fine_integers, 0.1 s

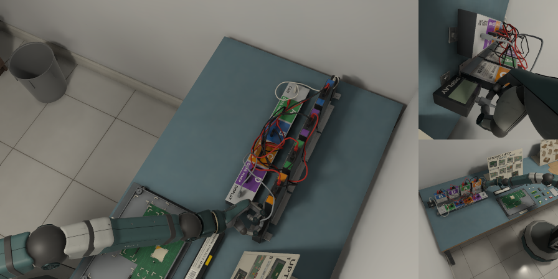R 923 64 88, 73 -49 -48, 58 82 4, 4, tips 18 32 107, 19 59 109, 6 44 64. Base. Camera 795 -310 1431, 2 45 -89, 98 -18 -7
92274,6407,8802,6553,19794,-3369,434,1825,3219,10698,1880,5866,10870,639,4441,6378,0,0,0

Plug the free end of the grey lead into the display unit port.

92126,6354,9083,6616,19042,-3020,0,1830,3640,10575,1968,5265,10564,638,4478,6352,0,0,-5
